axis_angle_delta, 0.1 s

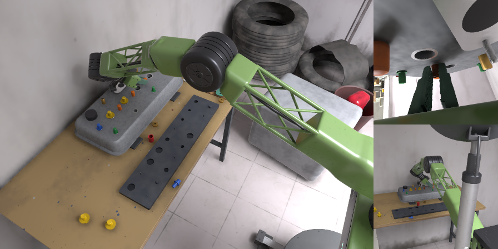R 1071 -149 93, -24 -67 -70, 94 -34 0, 13. Camera 459 569 933, 31 -55 -77, -87 -49 0

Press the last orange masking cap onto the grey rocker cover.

position: -0.1 0.0 -0.7; rotation: 0.99 -0.04 -0.13 0.1; gripper: 0.0
